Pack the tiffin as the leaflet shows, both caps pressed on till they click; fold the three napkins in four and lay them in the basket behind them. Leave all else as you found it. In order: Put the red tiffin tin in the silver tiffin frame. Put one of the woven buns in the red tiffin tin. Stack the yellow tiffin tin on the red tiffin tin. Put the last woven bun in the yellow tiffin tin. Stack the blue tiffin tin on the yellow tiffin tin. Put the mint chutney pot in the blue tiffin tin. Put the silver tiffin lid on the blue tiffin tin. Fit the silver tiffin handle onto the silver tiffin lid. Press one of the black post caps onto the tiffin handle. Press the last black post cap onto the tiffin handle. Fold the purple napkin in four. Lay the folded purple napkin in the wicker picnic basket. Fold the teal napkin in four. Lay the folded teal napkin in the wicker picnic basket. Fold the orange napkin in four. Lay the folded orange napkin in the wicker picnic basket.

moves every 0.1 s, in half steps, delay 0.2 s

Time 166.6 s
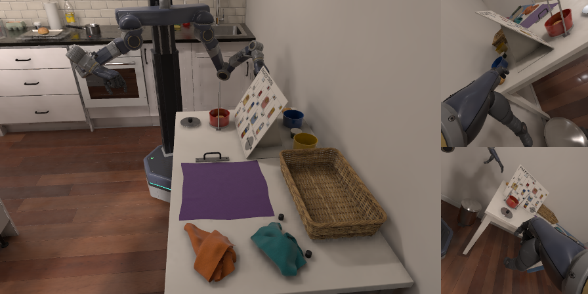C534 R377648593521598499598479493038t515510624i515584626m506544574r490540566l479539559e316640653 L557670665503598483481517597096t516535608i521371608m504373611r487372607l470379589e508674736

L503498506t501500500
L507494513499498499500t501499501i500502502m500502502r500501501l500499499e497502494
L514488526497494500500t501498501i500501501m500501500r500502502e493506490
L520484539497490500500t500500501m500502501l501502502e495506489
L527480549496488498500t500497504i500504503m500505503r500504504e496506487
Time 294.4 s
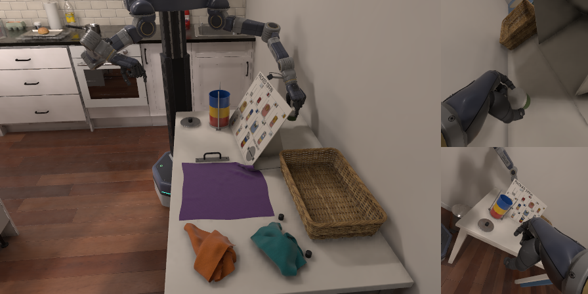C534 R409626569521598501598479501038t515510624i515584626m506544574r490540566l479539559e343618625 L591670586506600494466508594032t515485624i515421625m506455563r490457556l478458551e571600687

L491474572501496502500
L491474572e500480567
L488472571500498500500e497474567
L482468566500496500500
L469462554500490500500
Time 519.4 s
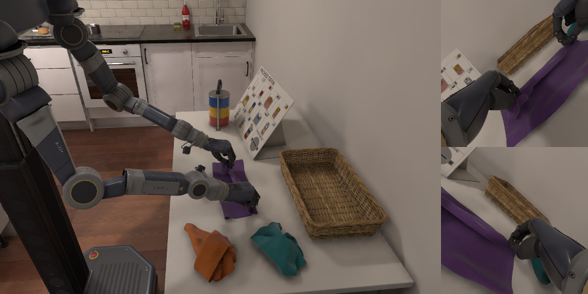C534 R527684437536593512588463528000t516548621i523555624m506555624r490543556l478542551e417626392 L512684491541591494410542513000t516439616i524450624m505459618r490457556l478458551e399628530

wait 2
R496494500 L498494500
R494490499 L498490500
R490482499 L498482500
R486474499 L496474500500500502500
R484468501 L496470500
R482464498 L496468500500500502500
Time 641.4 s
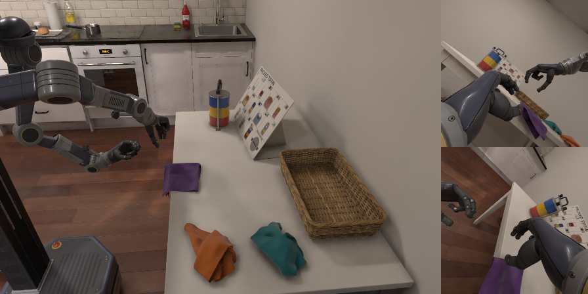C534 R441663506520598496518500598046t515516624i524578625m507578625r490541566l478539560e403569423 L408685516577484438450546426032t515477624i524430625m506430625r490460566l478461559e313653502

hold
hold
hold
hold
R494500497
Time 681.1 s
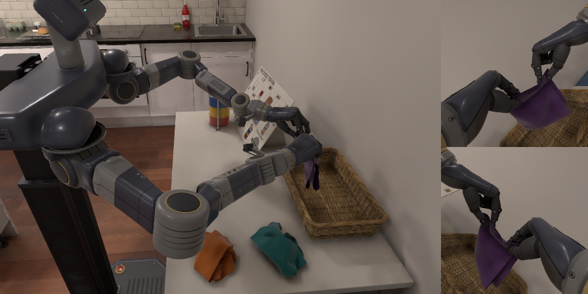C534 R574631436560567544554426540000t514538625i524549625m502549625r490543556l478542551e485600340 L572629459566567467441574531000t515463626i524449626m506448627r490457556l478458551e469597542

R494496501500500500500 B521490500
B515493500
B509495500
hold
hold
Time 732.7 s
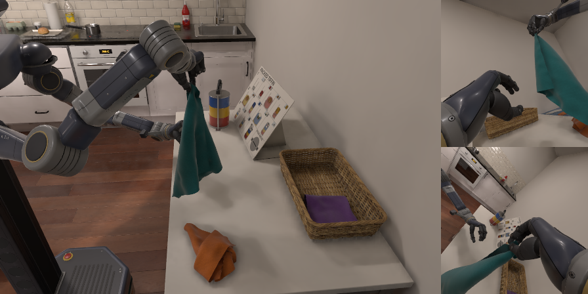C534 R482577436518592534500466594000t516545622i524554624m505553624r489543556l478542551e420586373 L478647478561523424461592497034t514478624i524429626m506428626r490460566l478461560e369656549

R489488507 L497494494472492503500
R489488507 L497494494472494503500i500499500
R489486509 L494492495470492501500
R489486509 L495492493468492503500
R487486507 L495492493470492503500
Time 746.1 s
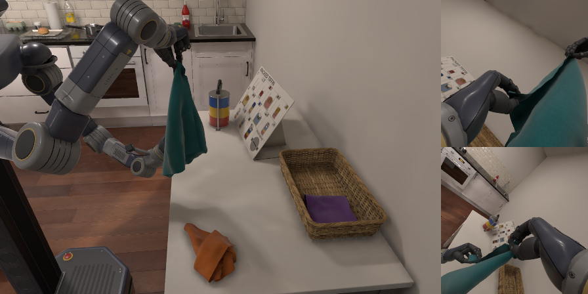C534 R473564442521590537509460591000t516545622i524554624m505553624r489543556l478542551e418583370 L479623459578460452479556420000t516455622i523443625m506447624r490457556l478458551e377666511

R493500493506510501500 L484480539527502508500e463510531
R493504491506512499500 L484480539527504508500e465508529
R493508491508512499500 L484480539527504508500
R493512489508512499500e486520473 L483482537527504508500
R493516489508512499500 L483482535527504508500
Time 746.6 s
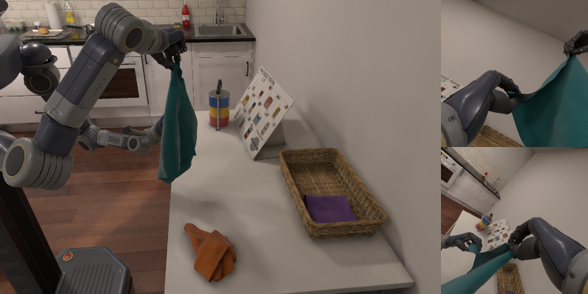C534 R472565440526587541519454587000t516545622i524554624m505553624r489543556l478542551e415588363 L475618469579481442472572437000t517455622i524444625m506447624r490457556l478458551e364670519

R491520489508510499500 L483482533527504508500
R491522489508510501500 L481482532527504508500
R493524489508512501500 L481482532527502508500
R493526489508512499500 L483482529527502510500
R491526489508512499500 L484482525527504510500
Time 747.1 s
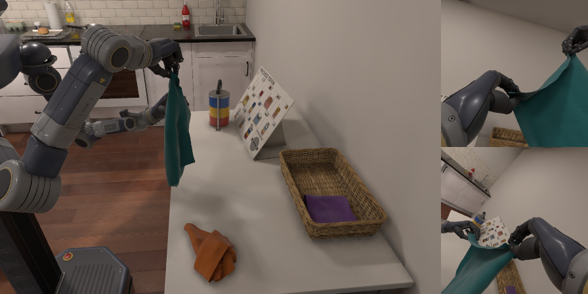C534 R470569437531584545528447580000t516545622i524554624m505553624r489543556l478542551e411596356 L471615478578504437463583459000t517455622i524444625m506447624r490457556l478458551e358670526

R491528489506512499500 L484484521527504508500
R491528491506512499500e478532480 L484486519527504508500
R491530493508512501500e476530480 L486486519527504508500
R493532491508512501500 L486486517527504508500
R493536491508512499500 L487488515525504508500
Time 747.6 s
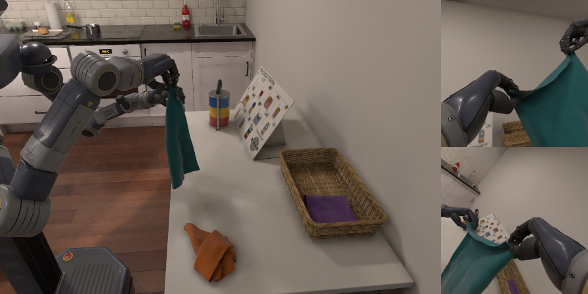C534 R469577434537580547536441572000t516545622i524554624m505553624r489543556l478542551e405605350 L467611484575527439455587483000t517455622i524444625m506447624r490457556l478458551e359664541

R491538493508512499500 L487488515525502508500
R491542493508512501500 L485488513527502510500
R491544491508512501500e469542487 L485486511527504510500
R491546493508512499500 L487486509525504508500
R491548493506512499500 L489488509525502508500
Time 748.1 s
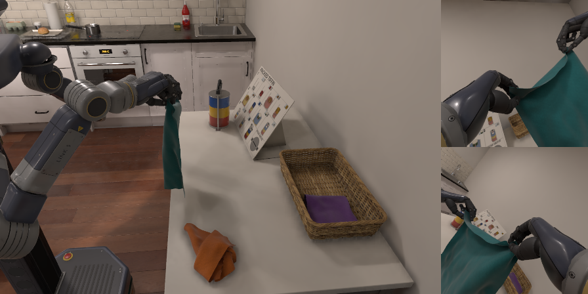C534 R468587432543577548544436563000t516545622i524554624m505553624r489543556l478542551e398616346 L464609489570548447447584506000t517455622i525444625m506447624r490457556l478458551e362652556

R491550493506512499500 L487490507525502508500
R491550493508512499500 L488490505525504508500
R490542495506510501500e470542501 L490492503522504506500
R492534497504506500500e476530502 L492494501518502506500
R494524497504504500500 L494496499512500503500
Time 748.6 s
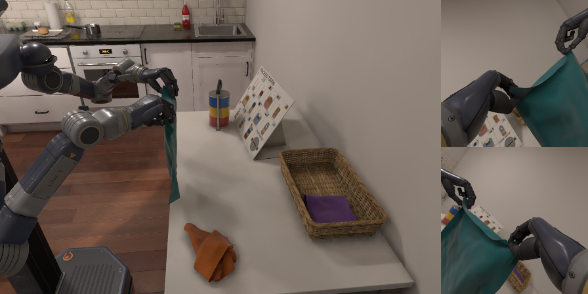C534 R466601430549572548550431552000t517545622i524554624m505553624r489543556l478542551e389630345 L461607491564565458441576528000t517455622i525444625m506447624r490457556l478458551e367637568

R496514498502504500500 L496496500506500503500
R496506500
hold
hold
hold
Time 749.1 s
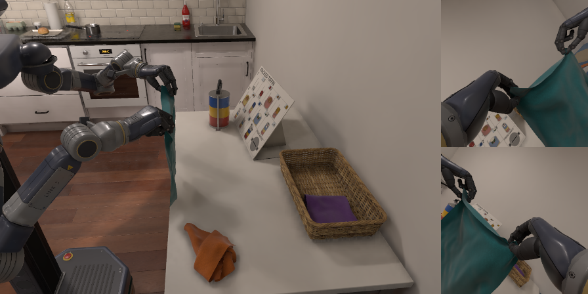C534 R465607429551571548552430548000t517545622i524554624m505553624r489543556l478542551e384636345 L460607492561571464439571535000t517455622i525444625m506447624r490457556l478458551e369630570

hold
hold
L498500498
hold
hold
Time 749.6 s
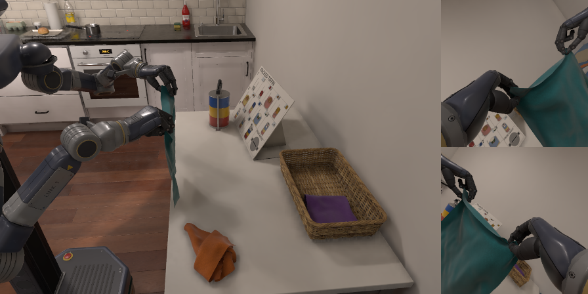C534 R465607429551571548552430548000t517545622i524554624m505553624r489543556l478542551e384636345 L460607492561571464439571535000t517455622i525444625m506447624r490457556l478458551e369630570

hold
hold
hold
hold
hold
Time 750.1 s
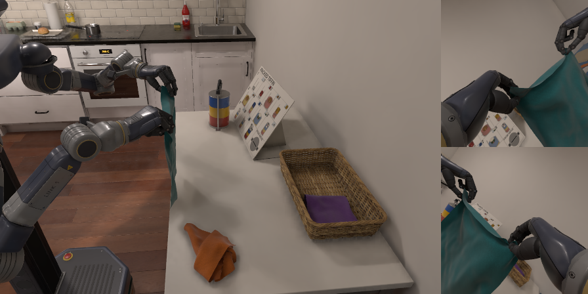C534 R465607429551571548552430548000t517545622i524554624m505553624r489543556l478542551e384636345 L460607492561571464439571535000t517455622i525444625m506447624r490457556l478458551e369630570

hold
hold
hold
hold
hold
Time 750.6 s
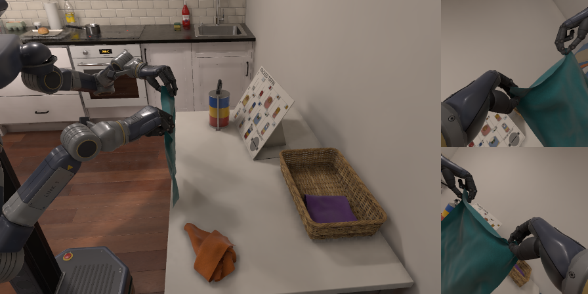C534 R465607429551571548552430548000t517545622i524554624m505553624r489543556l478542551e384636345 L460607492561571464439571535000t517455622i525444625m506447624r490457556l478458551e369630570

R494498499 L492500499
R488500499 L486502501
R476500498500502498500 L476506500
R468502499 L468510499
R460504500500504500500 L460516500
R454508500500504500500 L456520500502498500500
R454512500500504500500e468518499 L456524500
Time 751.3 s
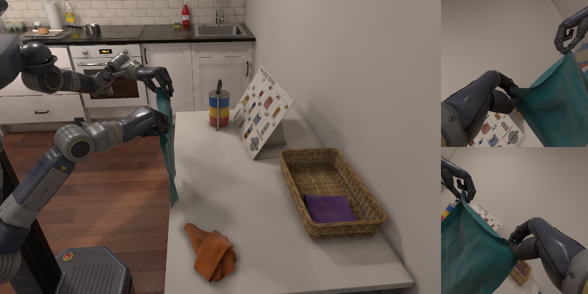C534 R461607429552571548552429548000t517545622i524554624m505553624r489543556l478542551e381638345 L455608491561571464439571535000t517455622i525444625m506447624r490457556l478458551e366633570

R460516500500504500500e468520501 L460526498
R466518501500504500500e469524505 L466528499500498500500
R470520499500504500500 L470528499
R474522500500504500500 L476530500
R480522500500504500500 L482530500
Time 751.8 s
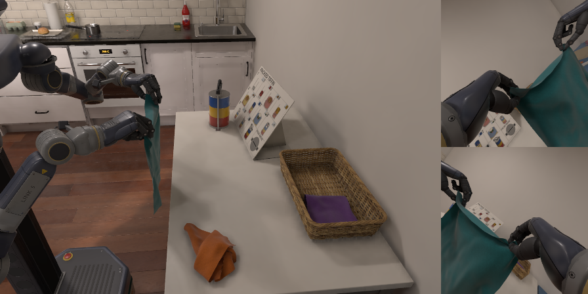C534 R450611429554570546554429545000t517545622i524554624m505553624r489543556l478542551e373644346 L445615492562571466438571534000t517455622i525444625m506447624r490457556l478458551e355641568

R488524501498504500500 L488532501502498500500
R494530501498504500500 L494536499i497509497
R498538498 L498542500500498500500
R500544498500502500500 L500546500500498500500
R502540500 L502540500500498500500
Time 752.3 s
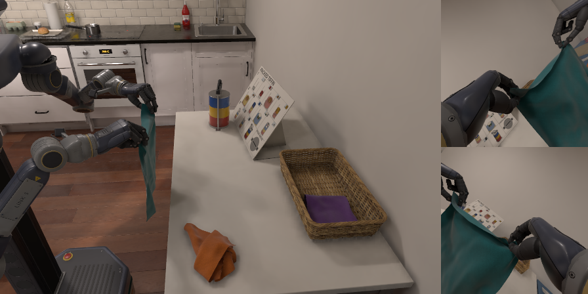C534 R446618429556571543556429543000t517545622i524554624m505553624r489543556l478542551e365651351 L441624491562571467438571534000t517455622i524444625m506447624r490457556l478458551e345649563

R504532502500502500500 L506532501500498500500
R514520501 L512518501500498500500
R524510502500502500500 L522508502
R534502503500504500500e533494495 L534502503500498500500
R542500504500504500500 L542500504500496500500
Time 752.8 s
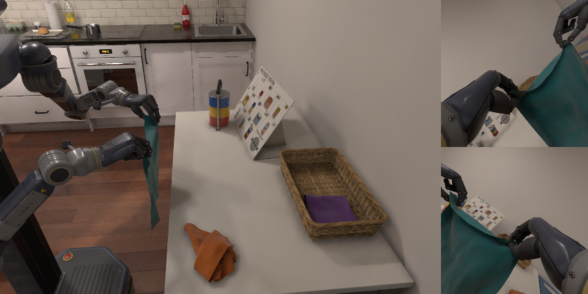C534 R448628430557570542556429542000t517545622i524554624m505553624r489543556l478542551e358658357 L443634492563571468437571532000t516456622i523444625m506447624r490457556l478458551e340654558

R546500504 L544500504500496500500
R546500502500504500500 L544502504500496500500
R542502502 L540502504
R540506504500504500500 L536504503502498500500e532490503
R538508503 L534508505502496500500e528492503
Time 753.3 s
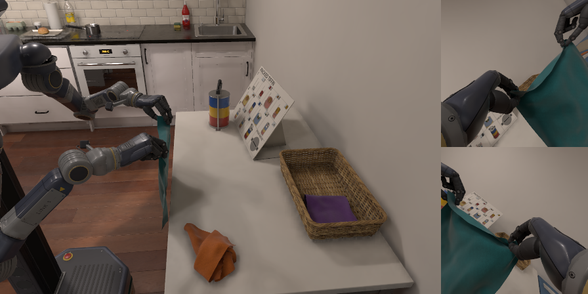C534 R460629430558571541558429541000t517545622i524554624m505553624r489543556l478542551e369655356 L455635493563571470436570531000t516456622i523444625m506447624r490457556l478458551e350654557

R536512503498502502500 L534512503500496502500
R534516503498502502500 L532514503
R534516503498504502500 L530516503502498502500
R528514503 L526514502
R522512502 L520510502500498500500
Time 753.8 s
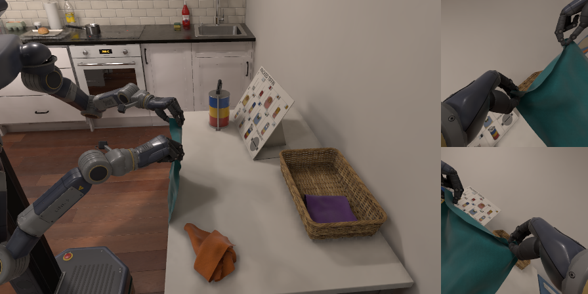C534 R471632431557572539560431540000t517545622i524554624m505553624r489543556l478542551e376653357 L465638493563572471434569530000t516456622i523444625m506447624r490457556l478458551e358652558

R514508499500502500500 L512508501500498500500
R506504499 L506504501
hold
L498500502
hold
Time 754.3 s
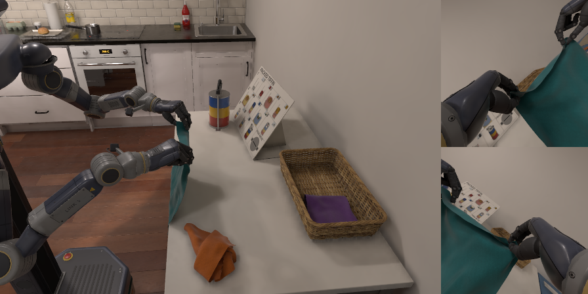C534 R477635432557573537561432539000t517545622i524554624m505553624r489543556l478542551e379653358 L470641494562573473433568530000t516456622i523444625m506447624r490457556l478458551e362652557

R498498500
hold
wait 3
R502498500 L500498500
R506498503 L506498501500498500500
R514500503498500502500 L514498501
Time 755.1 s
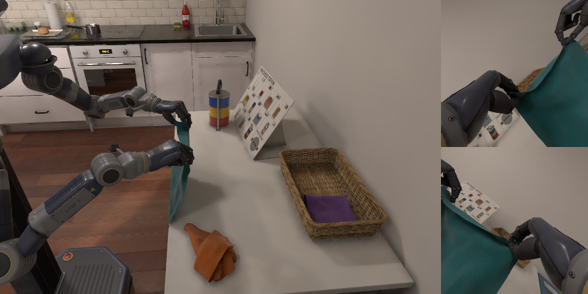C534 R477635432557573537561432539000t517545622i524554624m505552624r489543556l478542551e379653358 L470641494563573473433568529000t516456622i523444625m506447624r490457556l478458551e361652557

R522500502498502502500 L520500502502498502500
R530500503498502502500 L526500504502498504500
R534500505498502502500 L530500505502496504500
R532502507498504504500 L528502505
R526504504 L524502502502496502500
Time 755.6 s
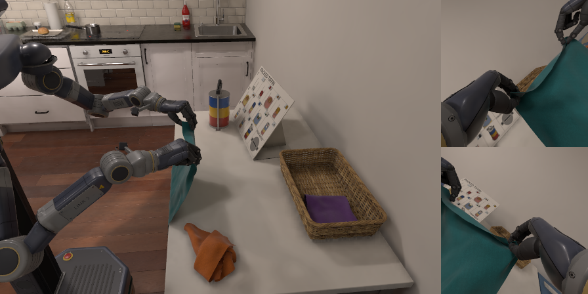C534 R484635433556574536563433540000t517545622i524554624m505552624r489543556l478542551e384651359 L476641495561575475431566529000t516456622i523444625m506447624r490457556l478458551e366651557

R518504502498502502500 L518502502502496502500
R512506499498502502500e512490501 L514506501502498502500
R506512501498502502500e508496503 L512512503502498504500
R504520502498502502500e504502504 L508518503
R504526502498502504500 L506526501502498502500
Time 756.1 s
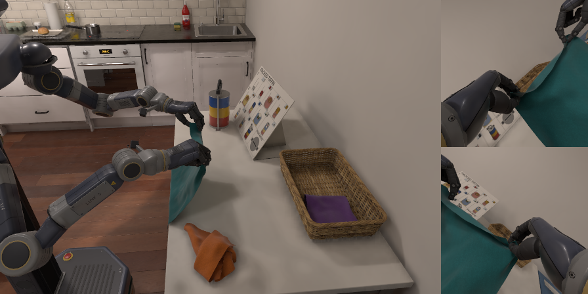C534 R490637433555577533566436540000t517545622i524554624m505552624r489543556l478542551e390648360 L482643495560577477428564528000t516456622i523444625m506447624r490457556l478458551e372649555

R502530500 L506530501502498502500
R500530498500502502500 L502530500500498502500
R498524498 L500526500
R498514500 L498516500
R498508500498502500500 L498510500
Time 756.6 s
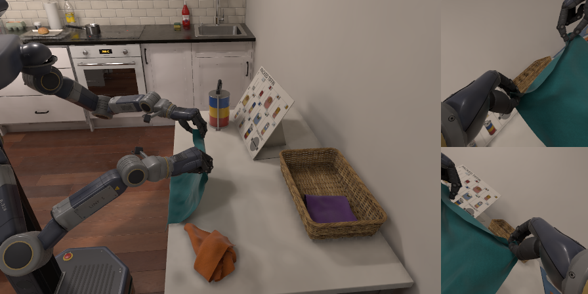C534 R491645434554578531568438539000t517545622i524554624m505552624r489543556l478542551e389650362 L484651495558578479426562527000t516456622i523444625m506447624r490457556l478458551e372651553

R498504500
hold
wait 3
R496500500 L498502500
R496504498 L498504500
R494510497 L496510500502500502500
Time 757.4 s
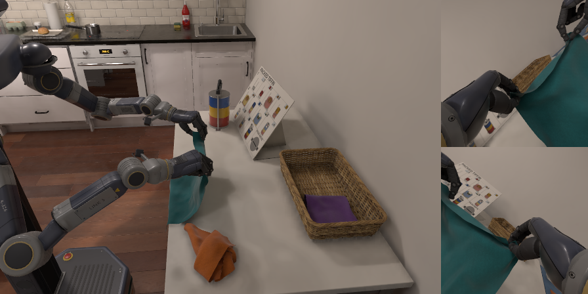C534 R491647434554579530568438539000t517545622i524554624m505552624r489543556l478542551e388651363 L484653495558578479426562527000t516456622i523444625m506447624r490457556l478458551e371652552

R492516497 L496516500
R490520495 L494522499
R486524495502498500500 L492524499
R484524495 L490522499
R482524494 L490522497e488506497
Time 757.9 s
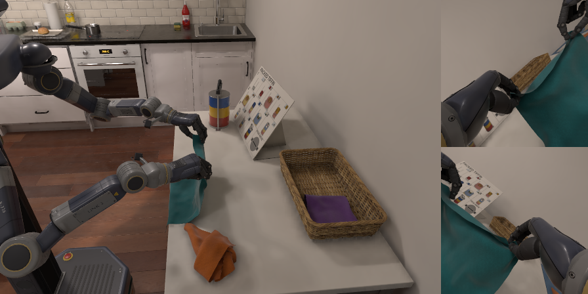C534 R490651433554579530568438539000t517545622i524554624m505552624r489543556l478542551e386653363 L484657495557579479426561527000t516456622i523444625m506447624r490457556l478458551e370653552

R482520494500500498500 L488522499498500498500e486508497
R480520496 L486520501e482512494
R478520496502500498500 L484520499500500498500e481514492
R476520496502500498500 L482518498500500496500e479512492
R474520498500500498500 L480518498
